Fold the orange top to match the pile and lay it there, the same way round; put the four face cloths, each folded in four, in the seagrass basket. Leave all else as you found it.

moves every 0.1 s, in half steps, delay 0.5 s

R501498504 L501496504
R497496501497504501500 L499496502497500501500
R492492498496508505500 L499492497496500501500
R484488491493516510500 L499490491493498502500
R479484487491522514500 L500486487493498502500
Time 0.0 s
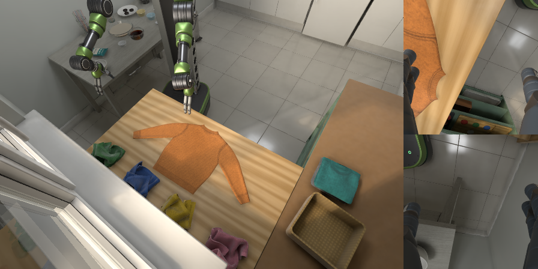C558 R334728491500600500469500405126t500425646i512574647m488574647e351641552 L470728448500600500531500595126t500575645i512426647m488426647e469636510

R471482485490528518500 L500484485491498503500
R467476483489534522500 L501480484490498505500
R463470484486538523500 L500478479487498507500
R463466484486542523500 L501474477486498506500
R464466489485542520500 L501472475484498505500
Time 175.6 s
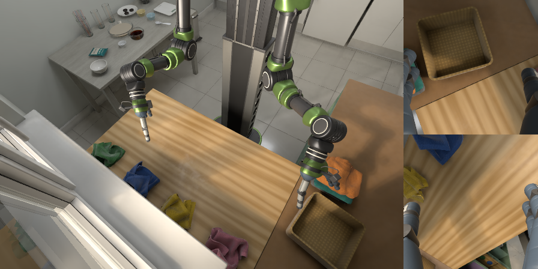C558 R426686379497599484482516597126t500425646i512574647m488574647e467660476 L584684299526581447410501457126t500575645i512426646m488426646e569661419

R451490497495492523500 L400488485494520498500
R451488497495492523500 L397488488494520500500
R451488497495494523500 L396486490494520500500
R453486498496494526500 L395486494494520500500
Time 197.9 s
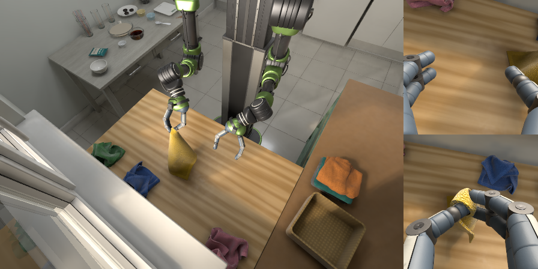C558 R455688375468571437407489535000t500494642i512506644m488506644e475689489 L513709357463567436411494544088t500553646i512448647m488448647e581680465

L482508524500506500500t500490500i500511500m500511500
L476510530498508499500t500489500i500512500m500512500
L472512535498508499500t500489500i500512500m500512500
L467514540499510502500t500488500i500512500m500512500
L463516543499510502500t500494500i500503500m500503500
L462518542499510502500t500492498i500506499m500506499
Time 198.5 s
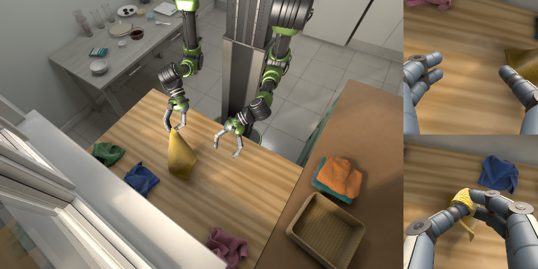C558 R455688375468571437407489535000t500494642i512506644m488506644e475689489 L512710359463567436411494545069t500544646i512458647m488458647e583680466

L460518542500510500500t500495499
L458518539500512500500t500493498i500506499m500505499
L456516539500512500500t500487496i500511497m500511497
L454516538499512502500t500498500i500502500m500502500
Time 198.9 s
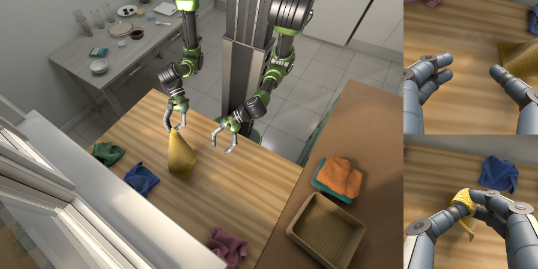C558 R455688375468571437407489535000t500494642i512506644m488506644e475689489 L507712365459567438413494550043t500531646i512471647m488471647e588679465

L454516538499512502500t500492498i500507499m500507499
L453516536499510502500t500506503i500496502m500497502
L454518534500510500500i500497501
L452518533500510500500t500506502
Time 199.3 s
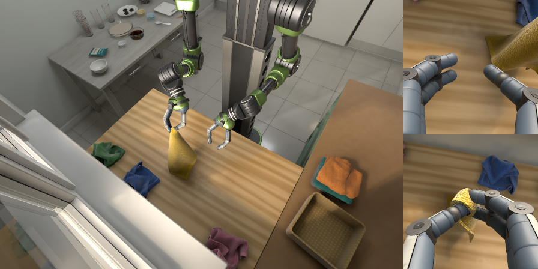C558 R455688375468571437407489535000t500494642i512506644m488506644e475689489 L500716372456567440417494555031t500524645i512476646m488476646e594678462

L452518531498510499500
L451516531496508501500m500499500
L451516529496506501500
L449516530496504501500
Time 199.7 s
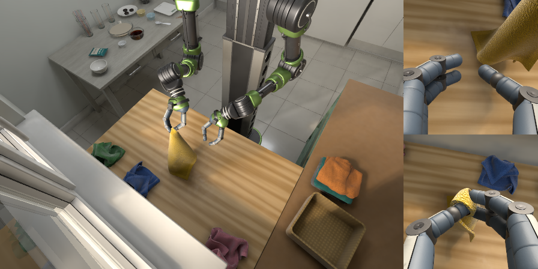C558 R455688375468571437407489535000t500494642i512506644m488506644e475689489 L492718378452566443420494560023t500520644i512480646m488480646e598679457

L449516528496504501500
L449516530496504501500
L447516527496506501500
L450514526496504501500
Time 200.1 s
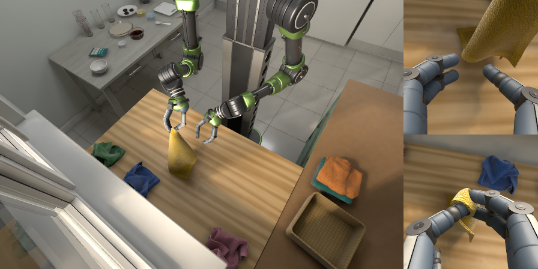C558 R455688375468571437407489535000t500494642i512506644m488506644e475689489 L484722383449566444423495564029t500524645i512477646m488478647e599681449

L453514523496504501500
L460512521496504501500
L465510516
L471508514
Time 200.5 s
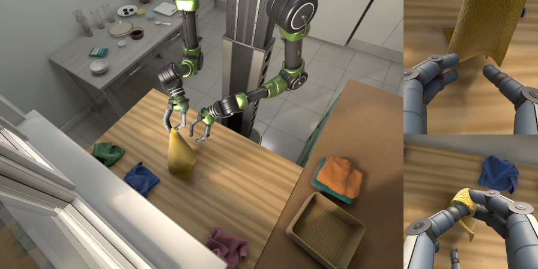C558 R455688375468571437407489535000t500494642i512506644m488506644e475689489 L475724387448564444425496566030t500524645i512477646m488477647e597683442

L476506509498502499500
L485504508
hold
hold
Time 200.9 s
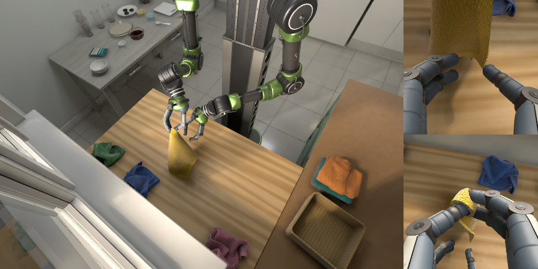C558 R455688375468571437407489535000t500494642i512506644m488506644e475689489 L467727391446562443426498567030t500524645i512477646m488477647e593685437

hold
L499502497
L495506494
L490510491
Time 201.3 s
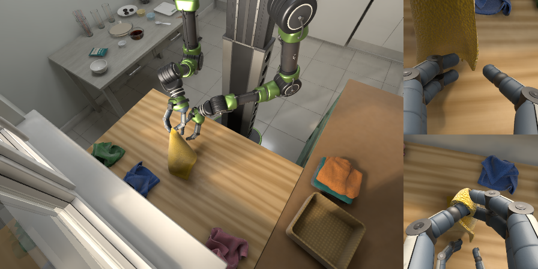C558 R455688375468571437407489535000t500494642i512506644m488506644e475689489 L464728392446562443427499568030t500524645i512477646m488477647e590686435

L487514488
L485516487499500502500
L486518485
L486518485
L486518485
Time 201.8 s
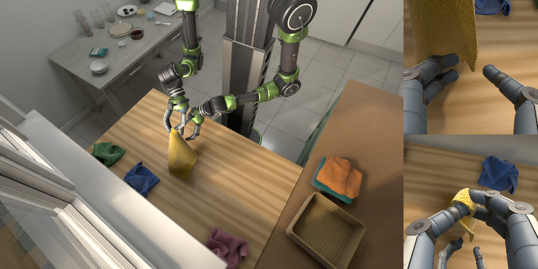C558 R455688375468571437407489535000t500494642i512506644m488506644e475689489 L463729391446562443427499568030t500524645i512477646m488477647e589686434

L487516488
L488512490
hold
hold
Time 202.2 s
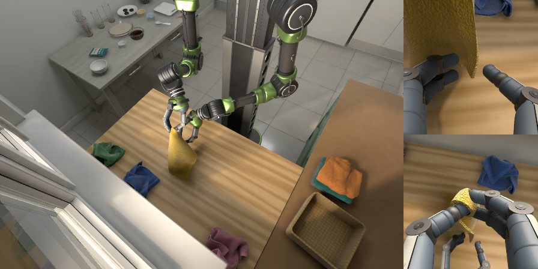C558 R455688375468571437407489535000t500494642i512506644m488506644e475689489 L460731389445561443427498568030t500524645i512477646m488477647e586687434

hold
Lt500496500i500504500m500504500
Lt500495500i500505500m500505500
Lt500495500m500505500
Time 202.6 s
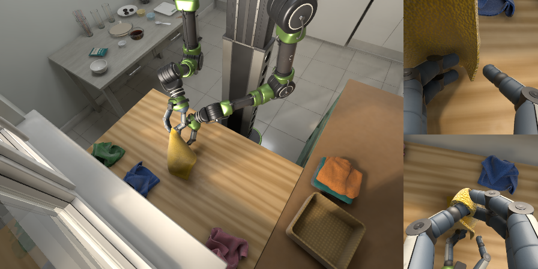C558 R455688375468571437407489535000t500494642i512506644m488506644e475689489 L458734386445561443427498568030t500524645i512477646m488477647e583688434

Lt500495500i500505500m500505500
Lt500495500i500505500m500505500
Lt500495500m500505500
Lt500495500i500505500m500505500
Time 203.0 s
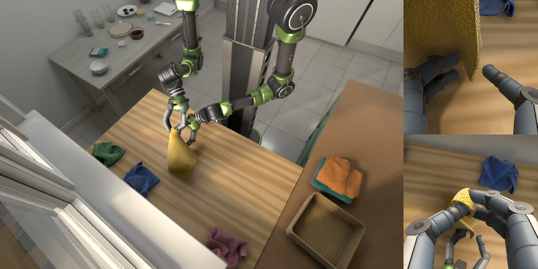C558 R455688375468571437407489535000t500494642i512506644m488506644e475689489 L458734386445561443427498568027t500522645i512479646m488479647e582688433

Lt500495500i500505500m500505500
Lt500495500i500505500m500505500
Lt500495500i500505500m500505500
Lt500495500i500505500m500506500
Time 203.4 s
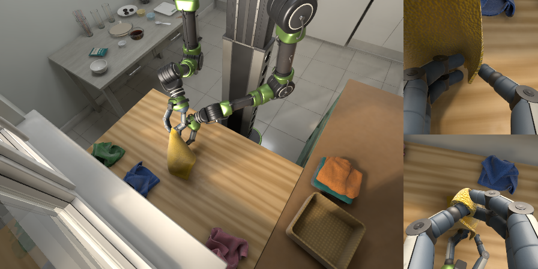C558 R455688375468571437407489535000t500494642i512506644m488506644e475689489 L458734386445562443427498568015t500516645i512484646m488485647e582688433

Lt500495500i500505500m500506500
Lt500494500i500506500m500506500
Lt500493499i500506499m500507499
Lt500498499i500508499
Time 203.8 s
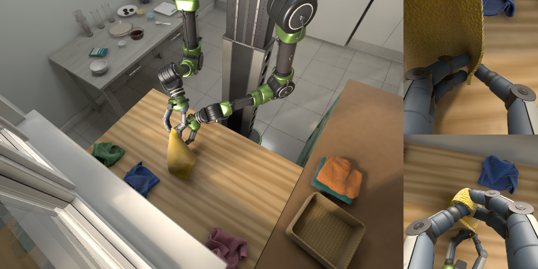C558 R455688375468571437407489535000t500494642i512506644m488506644e475689489 L458734386445562443427498568004t500511646i512490647m488490647e582688433

Lt500491496i500507497m500508497
Lt500483491i500514493m500514493
Lt500474486i500519490m500520490
Lt500473485i500520489m500521489
hold
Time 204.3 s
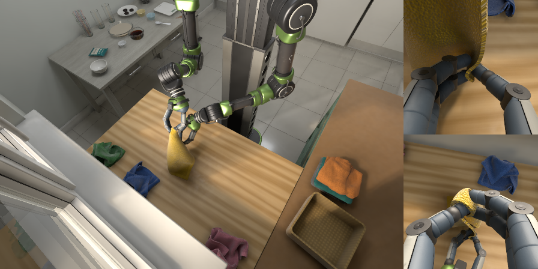C558 R455688375468571437407489535000t500494642i512506644m488506644e475689489 L458734386445562443427498568000t500508647i512492648m488493649e582688433

hold
hold
hold
R501498503 L505498497500502500500
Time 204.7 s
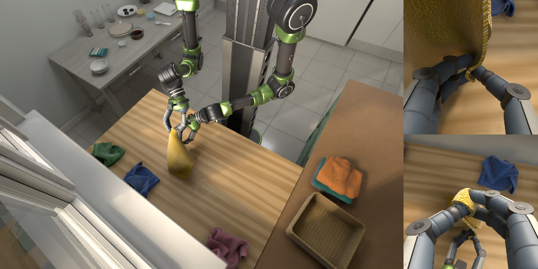C558 R455688375468571437407489535000t500494642i512506644m488506644e475689489 L458734386445562443427498568000t500507646i512494648m488496648e582688433

R501496504 L512494495
R502496507499498502500 L518492491498504499500
R501496509 L523490488
R501494509497498501500 L526486485498504499500
R499494510497498501500 L531484482498504499500
R499494510497496501500 L533480481498506499500
R498494512497496501500 L538478480496506499500
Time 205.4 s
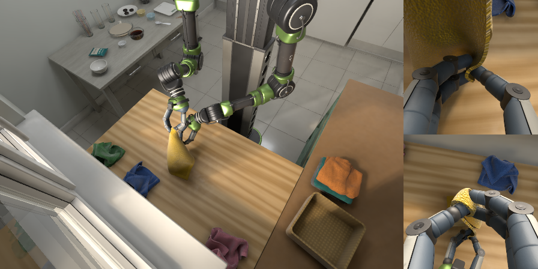C558 R455688375468571437407489535000t500494642i512506644m488506644e475689489 L459734386445562444427498569000t500507646i512493648m488496648e583688434

R500494513497496501500 L539476477496508499500
R500492515497496501500 L539474477496508499500
R500492515497494503500 L539472477498508499500
R498494514 L539470477496506499500
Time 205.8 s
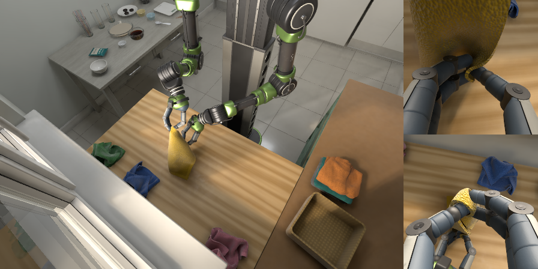C558 R455687376468570436407489534000t500494642i512506644m488506644e476689490 L463732383444561444429499571000t500507646i512493648m488496648e585687436

R498494514495494503500 L536468478496506499500
R498496514 L534468479497508497500
R497496516496496501500 L531466480497508497500
R497498516497496501500 L529466480497508497500
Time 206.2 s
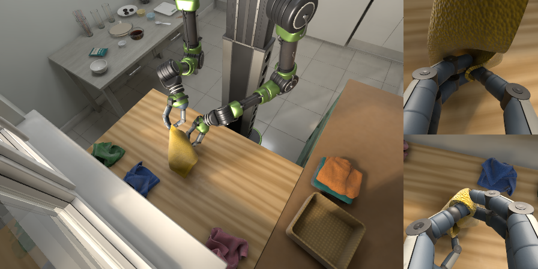C558 R454686378469569434406489532000t500494642i512506644m488506644e476689492 L469728379442561446432501574000t500507646i512493648m488496648e587686440

R497498516497494501500 L529466480496506499500
R498498514497494501500 L527464481496506499500
R498498514496494501500 L527462481496506499500
R498498514 L526460483496506499500
